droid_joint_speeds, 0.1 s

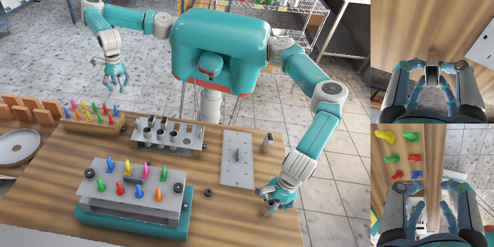R joints 74 88 -63 124 102 -88 -93, 369 -342 185, 0 0 -100, -84 54 0, 46, tips 0 -30 123, 30 0 123, 0 30 123, -30 0 123. L joints 80 54 -82 58 -82 80 -79, 591 382 83, 0 -1 -100, -14 -99 1, 30, tips 0 22 121, 22 0 121, 0 -22 122, -22 0 122. Torso joints 413. Camera 1059 209 810, -67 -23 -70, -36 93 5

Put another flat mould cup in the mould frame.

[0.00, 0.00, 0.00, 0.00, 0.00, 0.00, 0.00, 0.63, 0.000, 0.000, 0.000, 0.000, 0.000, 0.000, 0.000, 0.000, 0.000, 0.000, 0.000, 0.000, 0.17, 0.15, 0.02, 0.41, 0.02, 0.13, 0.57, 0.88, 0.000, 0.016, 0.008, 0.000, 0.000, 0.000, 0.000, 0.000, 0.000, 0.000, 0.000, 0.000, 0.000]
